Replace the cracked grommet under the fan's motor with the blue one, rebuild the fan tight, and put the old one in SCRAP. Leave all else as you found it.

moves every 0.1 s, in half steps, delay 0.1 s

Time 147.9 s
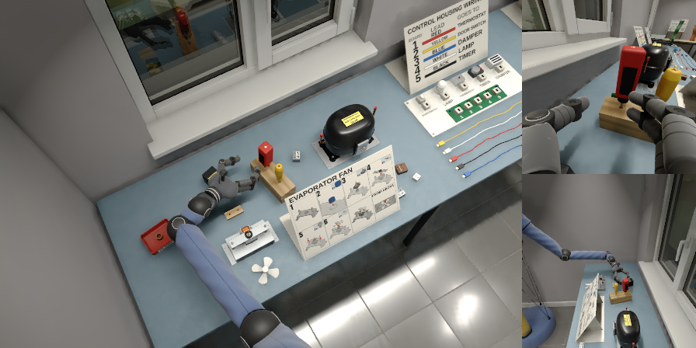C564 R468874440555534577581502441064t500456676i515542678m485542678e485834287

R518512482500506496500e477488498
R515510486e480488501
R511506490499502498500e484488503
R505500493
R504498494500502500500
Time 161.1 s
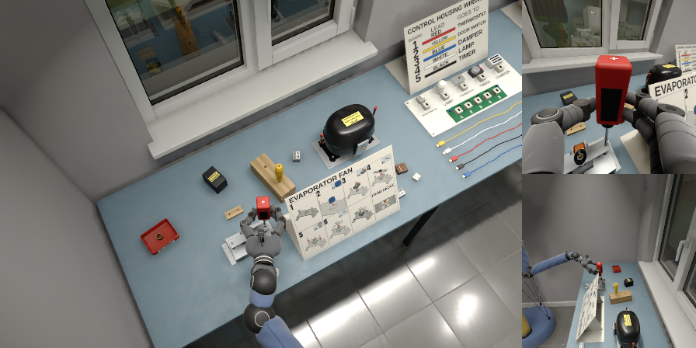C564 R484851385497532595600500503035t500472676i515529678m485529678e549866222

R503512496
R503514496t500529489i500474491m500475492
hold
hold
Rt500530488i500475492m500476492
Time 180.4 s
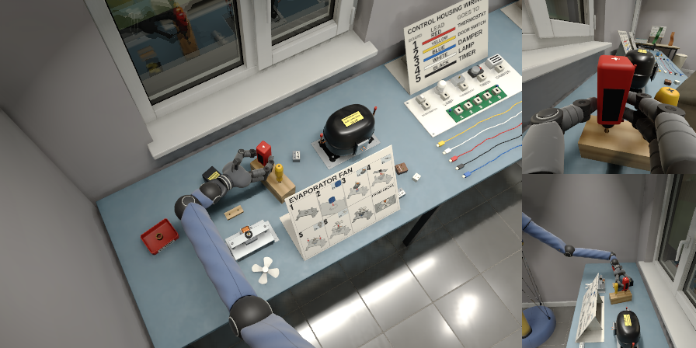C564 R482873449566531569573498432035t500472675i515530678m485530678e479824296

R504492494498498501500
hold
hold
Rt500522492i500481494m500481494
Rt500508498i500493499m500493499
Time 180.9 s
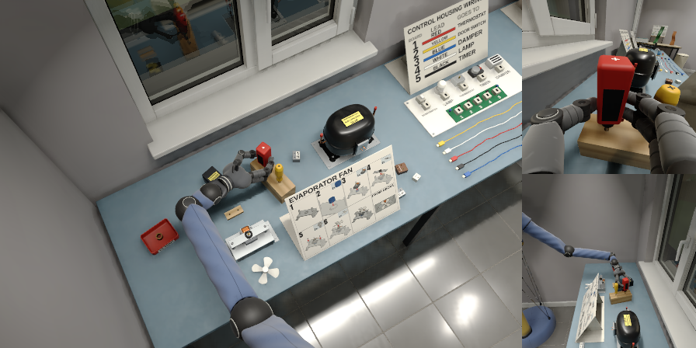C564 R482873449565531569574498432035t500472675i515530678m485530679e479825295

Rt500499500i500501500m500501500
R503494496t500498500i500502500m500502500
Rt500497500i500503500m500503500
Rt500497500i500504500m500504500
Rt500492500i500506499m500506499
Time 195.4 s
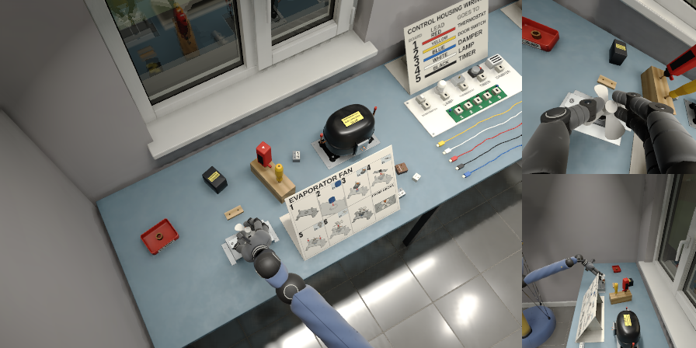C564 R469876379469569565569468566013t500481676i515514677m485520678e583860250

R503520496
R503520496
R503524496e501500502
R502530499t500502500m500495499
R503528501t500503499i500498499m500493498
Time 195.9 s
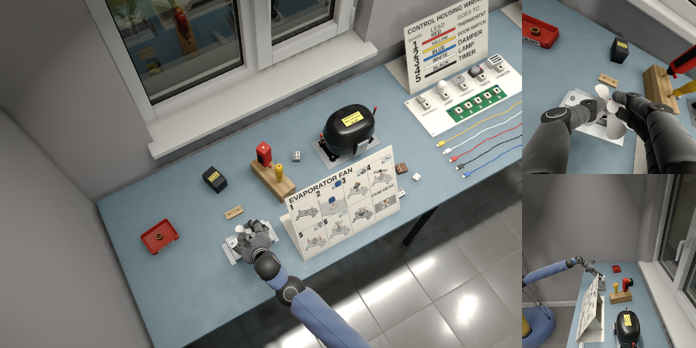C564 R468879378469568566569468565012t500484675i515514677m485522678e585859250

Rt500505498i500496499m500491498
R504528503t500506498i500495498m500489498
Rt500508497i500494498m500487497
R505526502t500510496i500493497m500485496
R505516502m500485497
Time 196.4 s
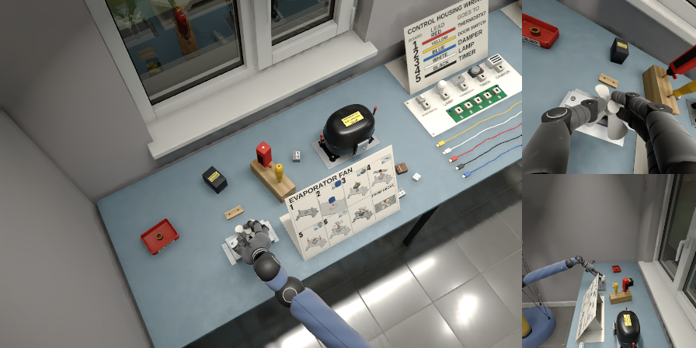C564 R468879378469568566569468565009t500485675i515512676m485523677e585859251

R505506502
R504494500
R504486500
R503484501t500509497i500499500m500489497
Rt500507497i500503501m500491497
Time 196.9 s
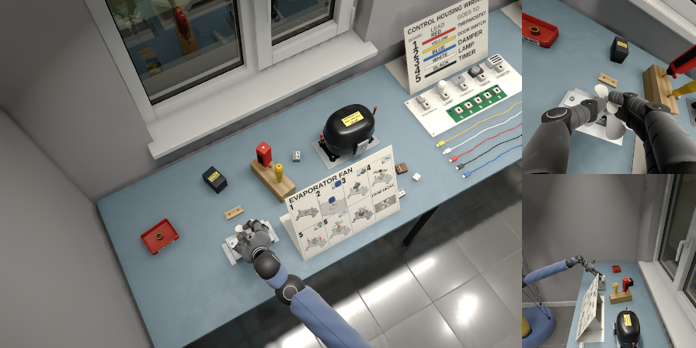C564 R469878379470570565568468566007t500484675i515507674m485520678e583860250

Rt500505498m500494498
Rt500504499i500504502m500496499
R503494496t500502499i500504502m500497499
hold
Rt500502500i500503501m500497499
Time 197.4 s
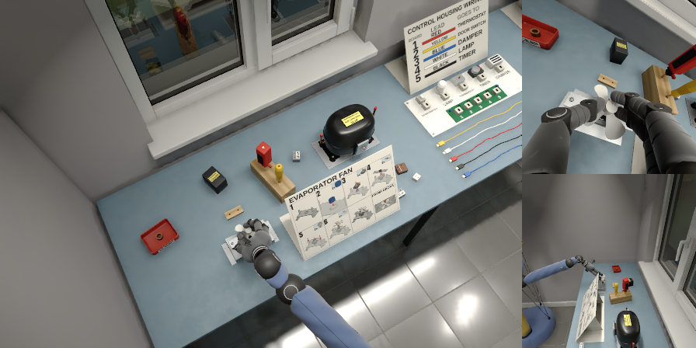C564 R469878379469569565569469566011t500482676i515512677m485520679e583860249

Rt500501500m500498499
R501498497
R501504497t500501499i500502500
R501508497
hold
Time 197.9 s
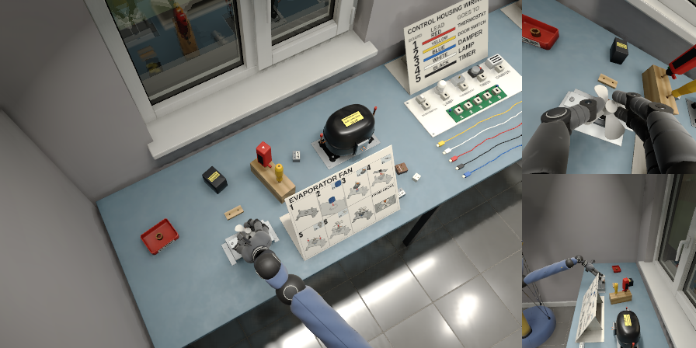C564 R469878379469569565569468566013t500482676i515515677m485520678e583860249

Rt500503499i500499500
Rt500505499i500498500m500496499
Rt500507498i500496499m500494499
Rt500504499i500498499m500496499
Rt500499500i500501500m500499500
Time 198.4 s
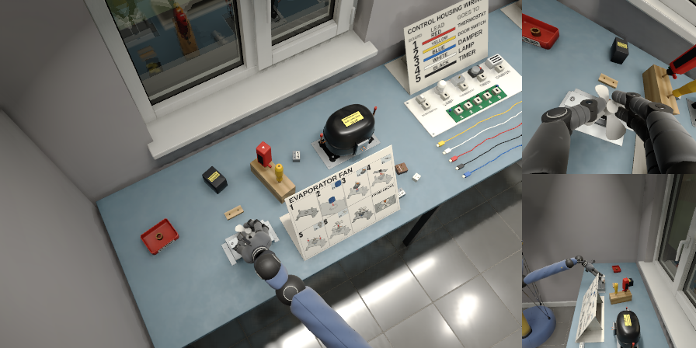C564 R468878378469569565569468566010t500484676i515513677m485521679e583860249

Rt500497500i500504501m500501500
Rt500496500i500506501m500502500
Rt500495500i500506500m500504499
Rt500492500i500509500m500507499
Rt500490501i500508500
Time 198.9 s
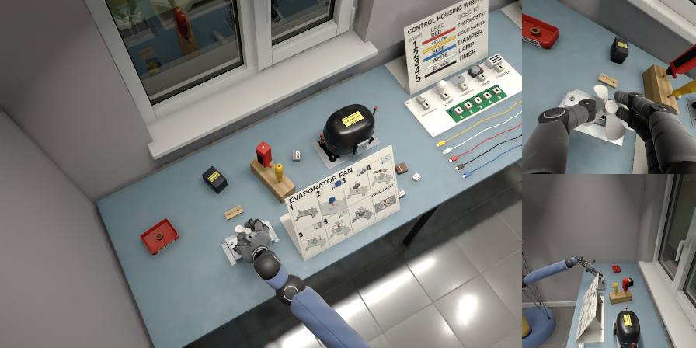C564 R469879379469569565569469566019t500480675i515519677m485524678e583860249

Rt500489502i500507501m500502500
Rt500490502
Rt500491502
R501490497t500492502e496498506
R501462497t500493502e491500509
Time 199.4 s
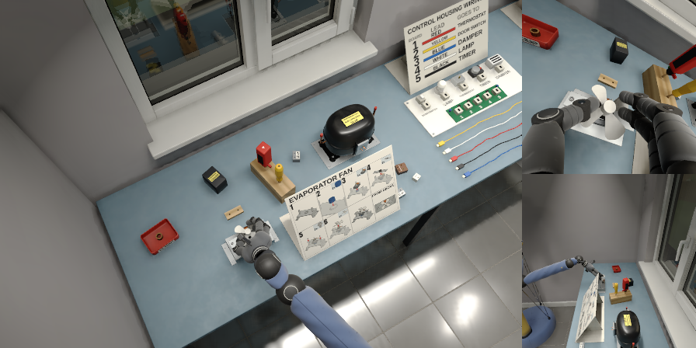C564 R469878379469569565569469566034t500470676i515526678m485527678e583860249

R501446497t500497501e485502510
R501460497t500504500
Rt500505499
Rt500505499
hold
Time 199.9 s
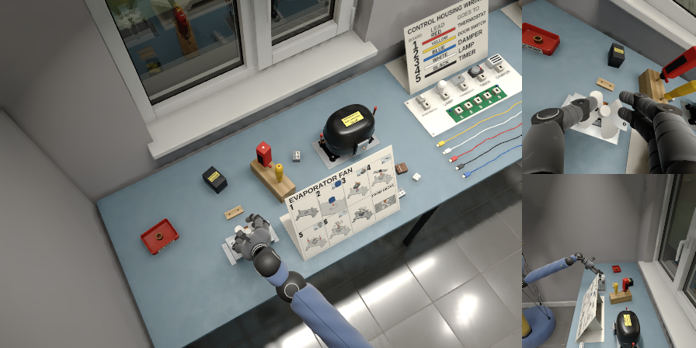C564 R469871379469569565569469566033t500471677i515526678m485527678e582860251

Re498498505
R502496499e511492519
Re524486531
Re528484535
R506488486499502503500t500493500i500508500m500507500e523490516
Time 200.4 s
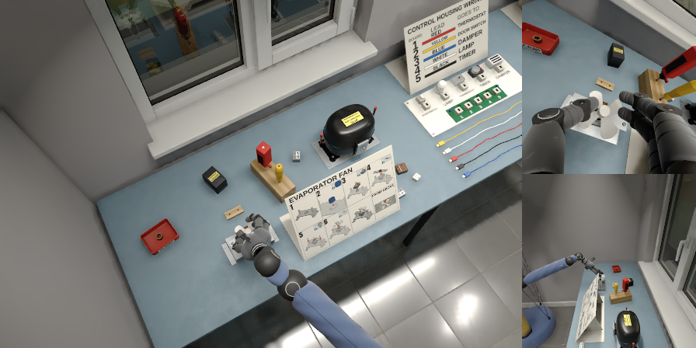C564 R469871379470569565569468565032t500472677i515526678m485527678e588857257

R520468459496508511500t500485500i500516500m500515500e511506463
R532454433493514519500t500477500i500523500m500523500e504516420
R541454420493518523500t500477500i500523500m500523500
R545462418493518523500
R550468420495520522500m500509500e521506397
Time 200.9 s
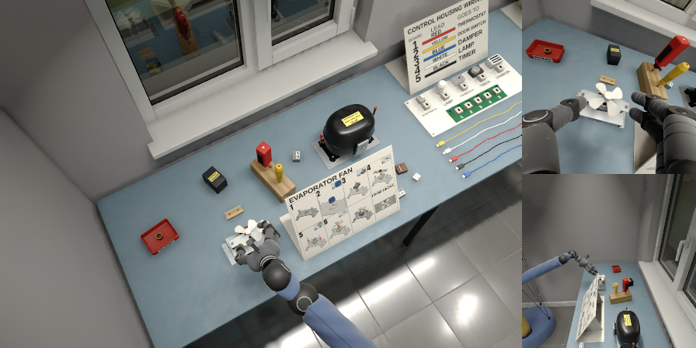C564 R477862363467568566580483558084t500446677i515552678m485552678e592859238

R551472422495520522500e547490417
R551472422493520523500e594468459
R544476434494516520500e603458492
R526486461e564472504
R506496486500504504500e520490504
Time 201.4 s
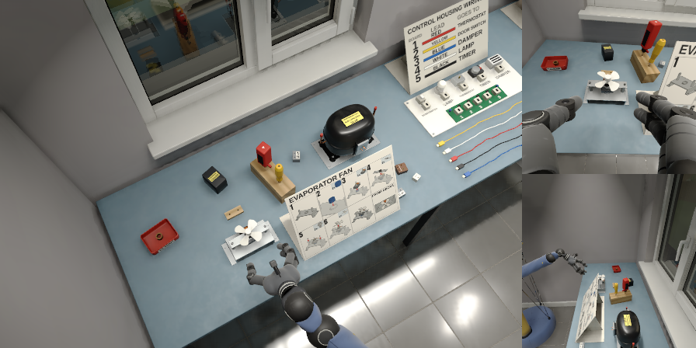C564 R488856346464565568589500546089t500443677i515555678m485555678e610853228

Re500498504
hold
hold
hold
hold
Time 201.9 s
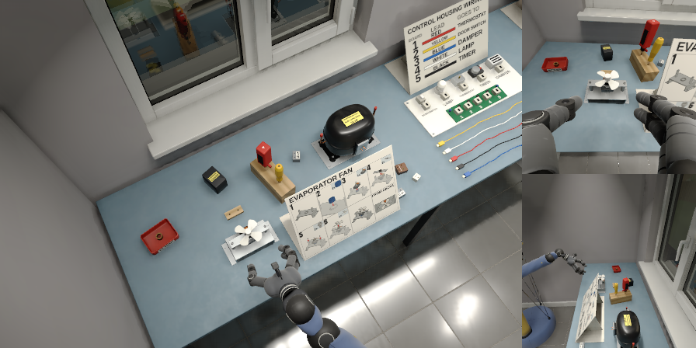C564 R488856346465564568589501546089t500443677i515555678m485555678e611852228

hold
R498498496
hold
hold
hold
hold
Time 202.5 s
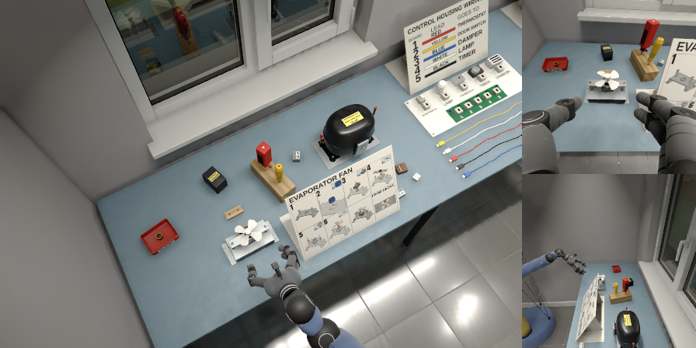C564 R488856346465564568589501546089t500443677i515555678m485555678e611852228

hold
hold
hold
hold
hold
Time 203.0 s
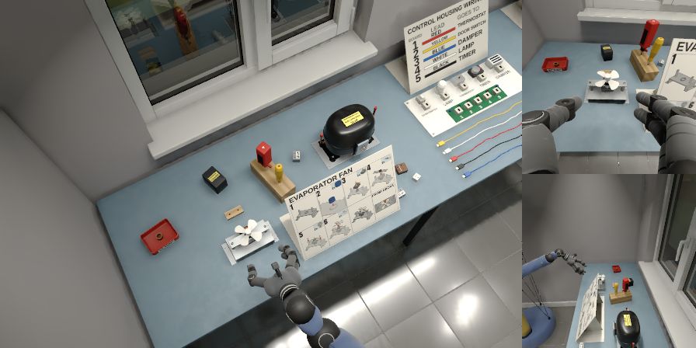C564 R488856346465564568589501546089t500443677i515555678m485555678e611852228

done
